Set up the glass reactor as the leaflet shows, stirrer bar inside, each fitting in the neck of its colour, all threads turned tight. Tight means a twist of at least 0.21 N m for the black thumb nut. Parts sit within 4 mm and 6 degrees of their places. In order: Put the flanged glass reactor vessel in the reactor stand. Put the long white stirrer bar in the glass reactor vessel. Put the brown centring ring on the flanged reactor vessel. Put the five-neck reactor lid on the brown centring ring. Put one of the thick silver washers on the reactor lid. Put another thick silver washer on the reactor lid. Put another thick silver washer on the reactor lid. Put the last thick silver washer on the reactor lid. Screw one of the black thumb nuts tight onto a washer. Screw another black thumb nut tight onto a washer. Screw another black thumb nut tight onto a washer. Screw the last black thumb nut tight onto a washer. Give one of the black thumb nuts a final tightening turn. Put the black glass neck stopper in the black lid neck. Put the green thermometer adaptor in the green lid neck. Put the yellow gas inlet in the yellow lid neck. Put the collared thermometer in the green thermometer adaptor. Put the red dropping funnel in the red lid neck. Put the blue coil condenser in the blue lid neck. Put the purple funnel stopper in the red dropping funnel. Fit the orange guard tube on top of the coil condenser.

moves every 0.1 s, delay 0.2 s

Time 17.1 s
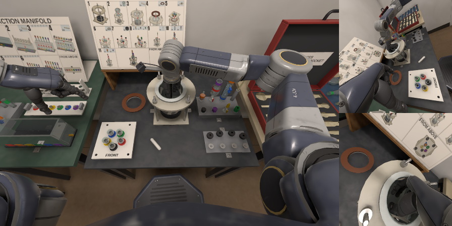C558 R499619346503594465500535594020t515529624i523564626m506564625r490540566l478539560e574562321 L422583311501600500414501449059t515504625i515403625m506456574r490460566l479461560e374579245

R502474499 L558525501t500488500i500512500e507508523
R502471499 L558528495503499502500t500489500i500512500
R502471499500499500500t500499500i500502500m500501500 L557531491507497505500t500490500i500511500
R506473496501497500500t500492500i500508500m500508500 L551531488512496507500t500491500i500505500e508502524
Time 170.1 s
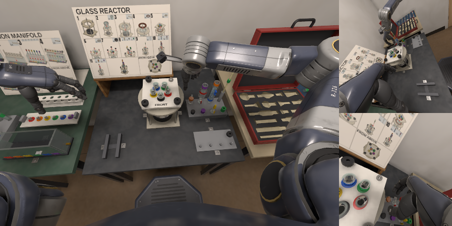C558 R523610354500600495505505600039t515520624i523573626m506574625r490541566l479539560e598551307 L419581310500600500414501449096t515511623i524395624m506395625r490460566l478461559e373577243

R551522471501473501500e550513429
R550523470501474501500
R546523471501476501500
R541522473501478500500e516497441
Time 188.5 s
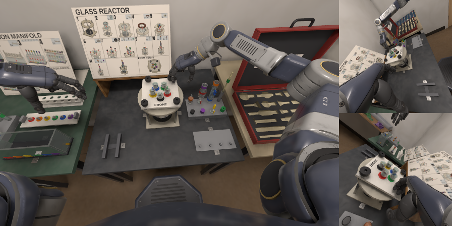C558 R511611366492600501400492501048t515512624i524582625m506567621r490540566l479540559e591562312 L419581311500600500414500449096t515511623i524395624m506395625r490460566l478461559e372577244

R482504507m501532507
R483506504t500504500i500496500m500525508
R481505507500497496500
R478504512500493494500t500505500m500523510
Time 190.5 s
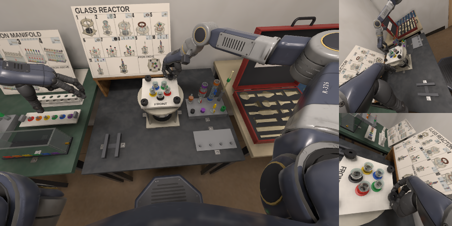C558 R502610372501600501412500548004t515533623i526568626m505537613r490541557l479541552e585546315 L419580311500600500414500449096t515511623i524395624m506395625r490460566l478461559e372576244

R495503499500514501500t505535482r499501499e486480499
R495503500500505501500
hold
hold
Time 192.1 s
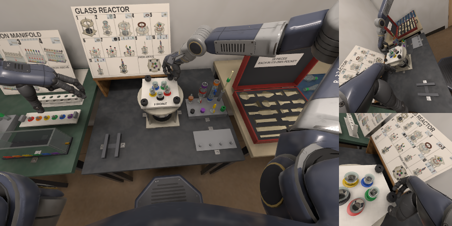C558 R501610372499600501435499576041t515519624i524578625m505573623r490541562l479539556e581531312 L419580311500600500414500449096t515511623i524395624m506395625r490460566l478461559e372576244

Rm497486501r500500502
Rm496482501r500500502l501500502
Rm498490500r500500502
hold
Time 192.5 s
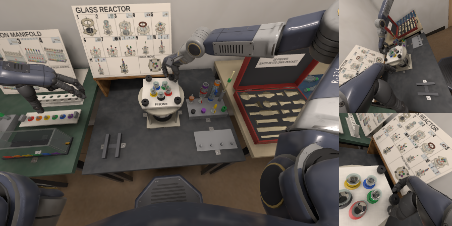C558 R501611371500600500434499576044t515519624i524575626m507581625r490541564l478539558e581531312 L419580310500600500414500449096t515511623i524395624m506395625r490460566l478461559e373576244

R500500499500498500500
R500500499500487500500e515531504
R501500499500474500500e522560507
R502500499500466500500e514571507
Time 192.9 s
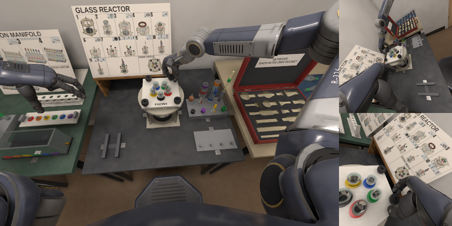C558 R501611371500600500428500570040t515519624i524574626m506575625r490541566l479539559e584537313 L419580311500600500414501449096t515511623i524395624m506395625r490460566l478461559e373576244

R502499500500461500500e496570508
R501500499500460500500t500503500i500495500m500496500
R500500498500473500500t500504500i500494500m500495500
Ri500494500m500495500
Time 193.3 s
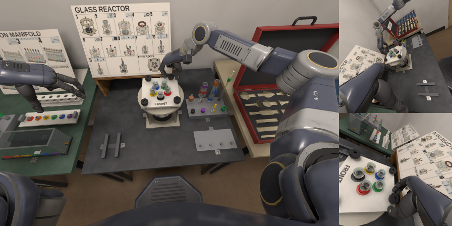C558 R501610371500600500402500521039t515520624i524574626m506574625r490541566l479539559e584563316 L419579310500600500414500449096t515511623i524395624m506395625r490460566l478461559e373575244

Rt500504500i500494500m500495500
Rt500504500i500494500m500495500
R501500499i500494500m500495500
Rt499504500m500495500
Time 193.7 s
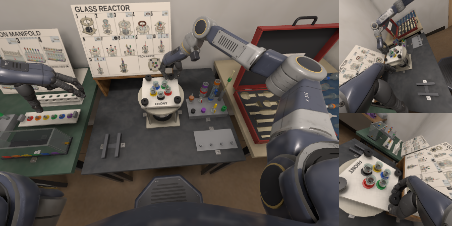C558 R501610371500600500401500512027t516524624i524566626m506567625r490541566l479539559e582564317 L419579310500600500414500449096t515511623i524395624m506395625r490460566l478461559e373575244

Rt499499500i500499499m500497500
Rt501515496i499491497m500494497r500500499l500500499
Rt503531489i497484494m499487494r500500497l500500498
R501500499500502500500t503533487i497483494m499486493l501500497
R501499499500514500500t503529490i497485495m499488495r500500497
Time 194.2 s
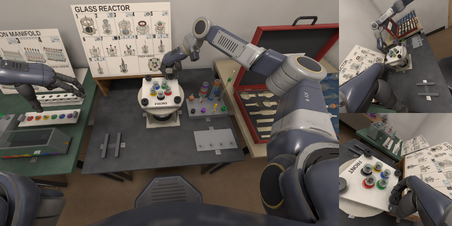C558 R501610371500600500401500512024t515525624i524563625m506564626r490541565l479539559e582564317 L419580310500600500414500449096t515511623i524395624m506395625r490460566l478461559e373575244

R501499500500528500500i498484495m500487495r500500497l501501497
R501499500500533500500
R501500500501531500500r500500497l500500498
R501500499501520501500t504529489m499487494l500500498
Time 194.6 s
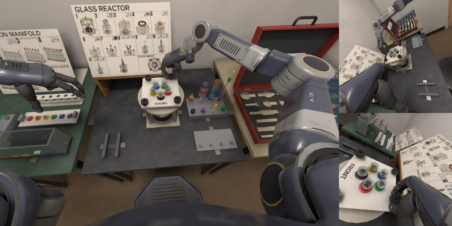C558 R501610371500600500408500540021t515527624i524563626m506563625r490541561l479540555e587560315 L419580310500600500414500449096t515511623i524395624m506395625r490460566l478461559e373575244

R501499499500507501500r500501497l500500498
hold
Rt504531488i497484494m500486493r500501498l500501498
R501500500500502500500t505536484i496481492m500483492
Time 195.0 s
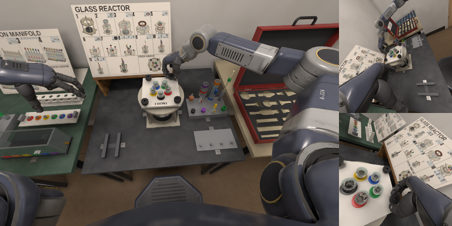C558 R501610371499600500420499560021t515527624i524562626m506563625r490541559l479540553e589556314 L419580311500600500414500449096t515511623i524395624m506395625r490460566l478461559e373575244

R502500500500516499500t506540481i496479491m499481490r499501499
R502500499500530499500l500501499
R502500500500536500500t506539482r500501499e488473504
R502499500500537500500m500481491r500501499
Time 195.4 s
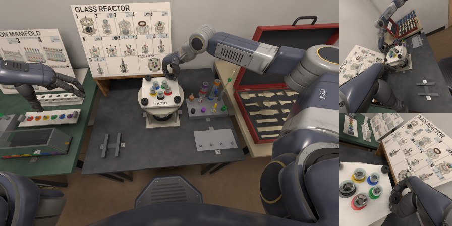C558 R501610371500600500427500568020t515528624i524562625m507563625r490542557l479541551e588554314 L419580311500600500414500449096t515511623i524395624m506395625r490460566l478461559e373575244

R502499500500524500500t505533486i496482493m500484493
R502499499500509500500t504528489i497485494m500487494
R502499499t504530488i497484494m499486493
Rt504534486i497482493m500484493
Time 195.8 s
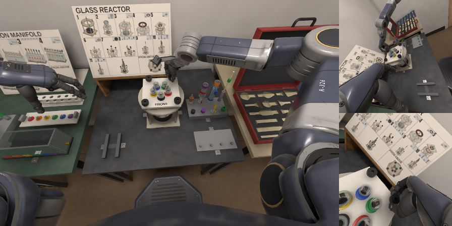C558 R501611371499600500467500594020t515528624i524562625m506563625r490543556l478542551e583546316 L419581311500600500414501449096t515511623i524395624m506395625r490460566l478461559e373576244

Rt505538483i496480492m499482491
Rt504534486i497482493m499484493
Rt501515496i499492498m500493497
Rt500499500i501500500m501501500
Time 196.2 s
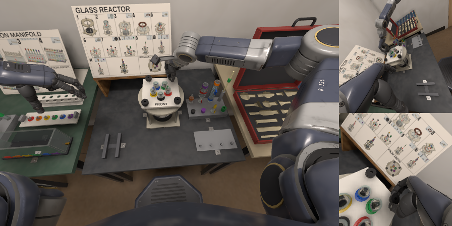C558 R501611371500600500468500595020t516528624i523562625m505563625r490543556l478542551e583546316 L419581310500600500414500449096t515511623i524395624m506395625r490460566l478461559e373576244

Rt500498500i500502500m501502500
Rt500497500i500503500m500503500
Rt500497500i499504500m500504500
Rt500492500i500511500m500509500r500499504l500499503
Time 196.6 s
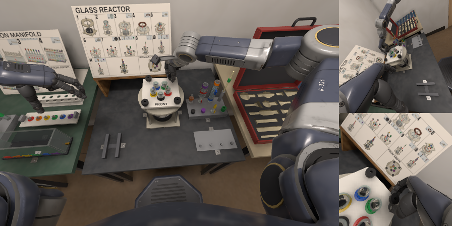C558 R501611371500600500468500595026t516525624i525565626m506566625r490543556l478542551e583546316 L419581310500600500414500449096t515511623i524395624m506395625r490460566l478461559e373576244

Rt500494500i499509499
Rt500497500m500505500r500498507l501498506
Rl500499503
R500500499500499500500r500500503
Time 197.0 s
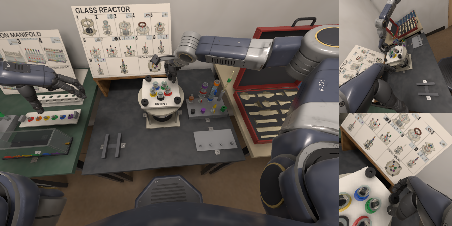C558 R501611371500600500468500595041t516518624i524574625m506574625r490541560l478540554e582546316 L419581310500600500414500449096t515511623i524395624m506395625r490460566l478461559e373576244

R501500499500488500500t499501500r500500502l500500502e506500497
R501500499500473500500r500500502e513503494
R502499499500466500500i500499500
R501499499500464501500r500500502l501500502
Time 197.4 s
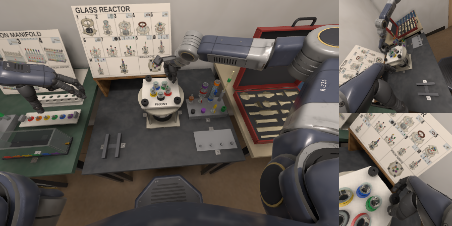C558 R501611371500600500455500589041t515519624i524575625m506574625r490541564l478540557e584546316 L419580310500600500414500449096t515511623i524395624m506395625r490460566l478461559e373576244

R501499499500464501500
R501499500501463500500
R500499499501459500500e484542507
R500500498500462500500t500505500i500496500m500495500
